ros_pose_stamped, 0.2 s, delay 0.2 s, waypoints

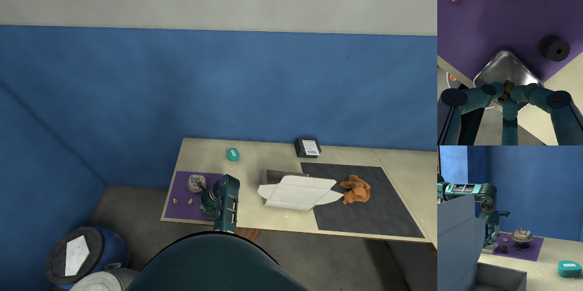R 406 -6 896, -1 0 -100, 8 -100 0, 8, tips 0 -18 153, 8 5 150, -8 5 150. Base. Camera 106 -7 1735, 64 -6 -77, -9 -100 0
pose: {position: {x: 0.4058, y: -0.0062, z: 0.8961}, orientation: {x: -0.999, y: -0.039, z: 0.004, w: 0.000}}
gripper: {position: 0.0078}
thumb: {thumb_x: 0.0000, thumb_y: -0.0175, thumb_z: 0.1527}
index: {index_x: 0.0083, index_y: 0.0048, index_z: 0.1500}
middle: {middle_x: -0.0082, middle_y: 0.0047, middle_z: 0.1501}
base: {forward: 0.0000, left: 0.0000, turn_left: 0.000}

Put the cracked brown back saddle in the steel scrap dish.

pose: {position: {x: 0.4062, y: -0.0082, z: 0.8737}, orientation: {x: -0.999, y: -0.041, z: 0.002, w: -0.005}}
gripper: {position: 0.0000}
thumb: {thumb_x: 0.0000, thumb_y: -0.0067, thumb_z: 0.1478}
index: {index_x: 0.0017, index_y: 0.0010, index_z: 0.1461}
middle: {middle_x: -0.0015, middle_y: 0.0009, middle_z: 0.1461}
